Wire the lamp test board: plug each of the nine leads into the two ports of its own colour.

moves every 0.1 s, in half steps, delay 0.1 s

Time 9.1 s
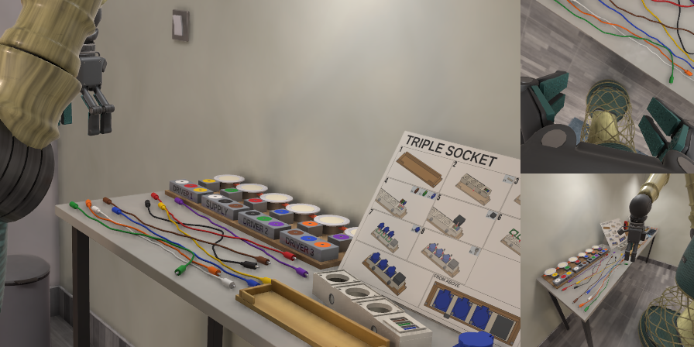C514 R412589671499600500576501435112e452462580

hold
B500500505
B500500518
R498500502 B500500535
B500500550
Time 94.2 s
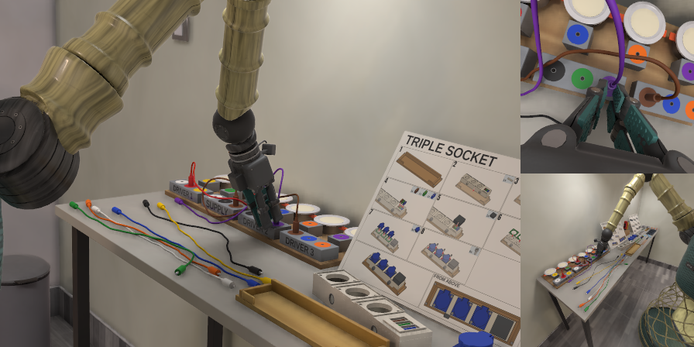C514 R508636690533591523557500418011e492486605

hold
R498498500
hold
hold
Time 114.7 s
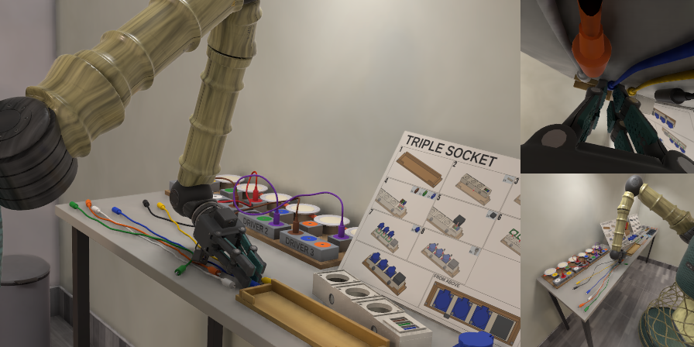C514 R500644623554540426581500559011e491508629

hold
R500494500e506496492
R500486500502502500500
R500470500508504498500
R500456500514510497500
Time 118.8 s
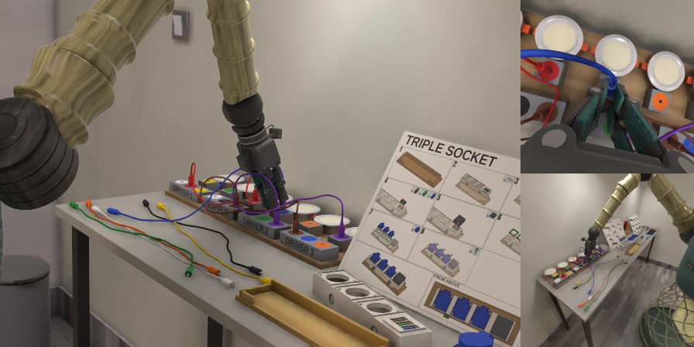C514 R512632714533591523557500418011e474488624

hold
hold
hold
hold
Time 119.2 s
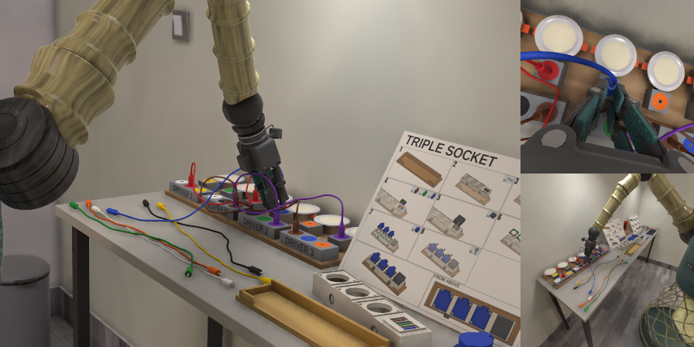C514 R512632714533592523557500418011e474488624

hold
hold
hold
hold
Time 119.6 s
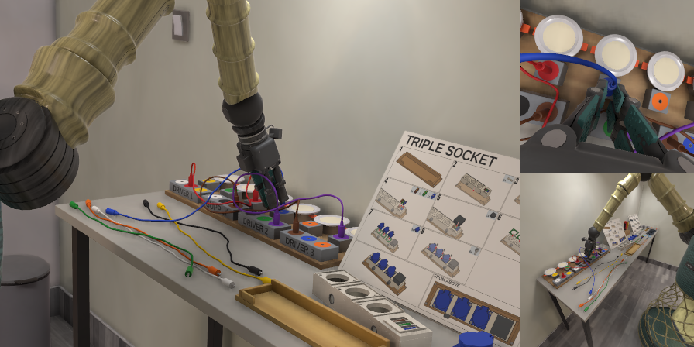C514 R512632714533592523557500418011e474488624

R498502500
R498506500e506504500
R498512500
R500516500
R500518500
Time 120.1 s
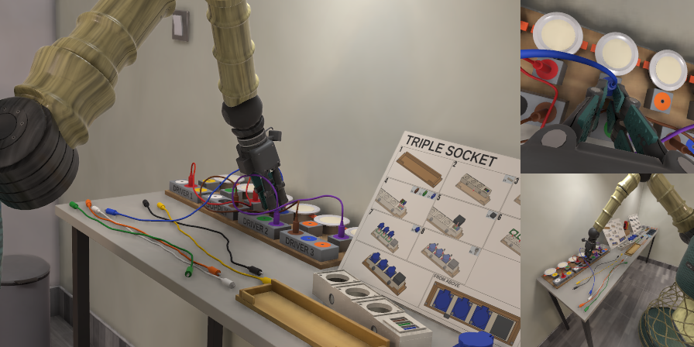C514 R512634714533592523557500418011e474489625

R498518500
R500524500
R500528500
R500526500
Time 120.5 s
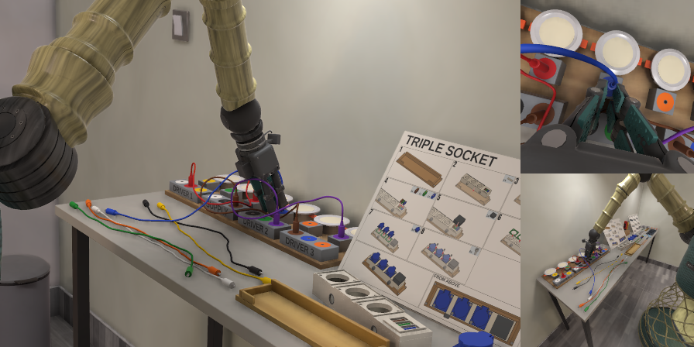C514 R512635714535591524557500418011e472490628

hold
R500520498
hold
R500518500
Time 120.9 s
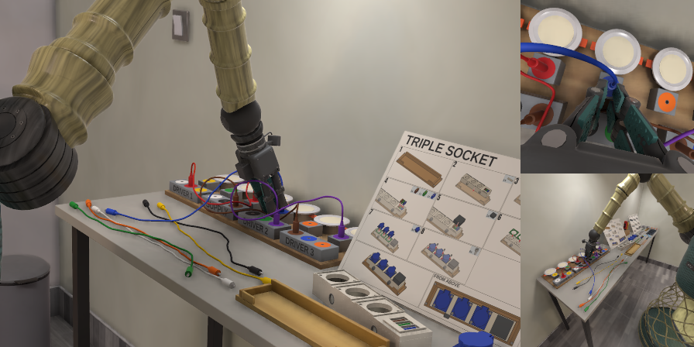C514 R512636714534591524556500417011e472490628

R500508500
R500498500
R500496498
hold
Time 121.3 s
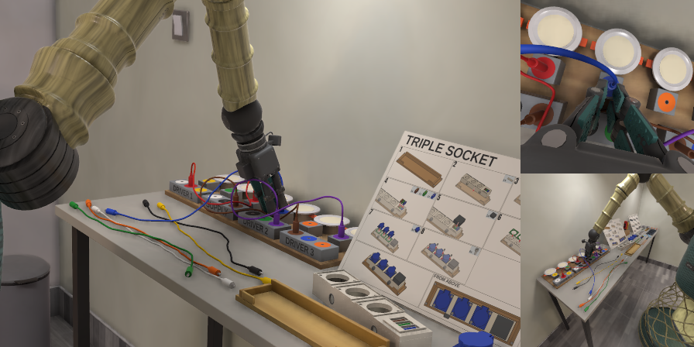C514 R512636714533592523557500418011e473490627

hold
R498498500
hold
hold
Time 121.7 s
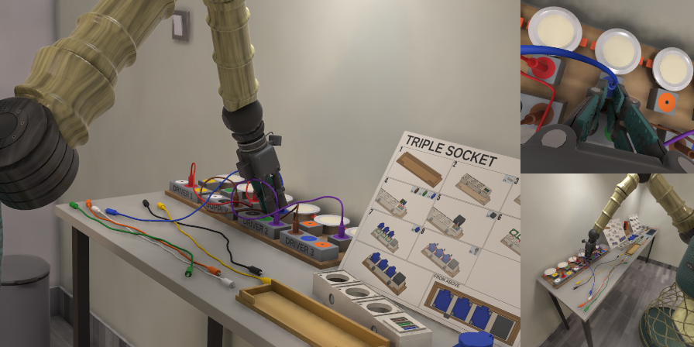C514 R512636714533592523557500418011e474490627

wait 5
R500498500500500500516
hold
hold
hold
